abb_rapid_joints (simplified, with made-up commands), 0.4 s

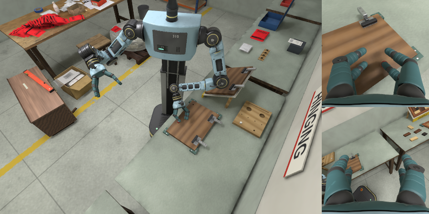R joints 6 41 23 127 -96 83 -98, 466 -258 414, 58 63 -51, 62 -75 -22, 112, tips 19 -66 131, 19 66 131, -19 66 131, -19 -66 131. L joints 17 29 -84 107 -26 -100 -157, 350 142 55, 66 40 -63, 52 -85 1, 38, tips 19 28 131, 19 -27 131, -19 -27 131, -19 23 130. Torso joints 845. Base. Camera 983 154 1067, -56 -15 -81, -21 98 -3
T_ROB_R: MoveAbsJ [5.8,41.2,22.8,126.6,-96.0,83.1,-98.2], v10, fine, tool0;
T_ROB_R: g_MoveTo 111.7;
T_ROB_R: Set_thumb [18.6,-65.8,131.2];
T_ROB_R: Set_index [18.6,65.7,131.2];
T_ROB_R: Set_middle [-18.6,65.7,131.2];
T_ROB_R: Set_ring [-18.6,-65.7,131.2];
T_ROB_L: MoveAbsJ [17.3,29.1,-84.2,106.9,-26.4,-100.1,-157.1], v10, fine, tool0;
T_ROB_L: g_MoveTo 38.4;
T_ROB_L: Set_thumb [18.6,27.7,131.1];
T_ROB_L: Set_index [18.6,-27.0,131.3];
T_ROB_L: Set_middle [-18.6,-26.9,131.2];
T_ROB_L: Set_ring [-18.6,23.2,130.3];
Set_torso [845.1];
Set_base [0.0,0.0,0.0];

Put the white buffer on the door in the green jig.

T_ROB_R: MoveAbsJ [5.8,41.2,22.9,126.8,-96.0,83.2,-98.0], v10, fine, tool0;
T_ROB_L: MoveAbsJ [18.3,33.3,-81.2,113.8,-23.2,-104.0,-159.6], v80, fine, tool0;
T_ROB_L: g_MoveTo 40.2;
T_ROB_L: Set_thumb [18.6,28.4,131.1];
T_ROB_L: Set_index [18.6,-28.0,131.2];
T_ROB_L: Set_middle [-18.6,-28.0,131.2];
T_ROB_L: Set_ring [-18.6,29.3,131.3];
Set_base [0.0,-0.2,0.0];
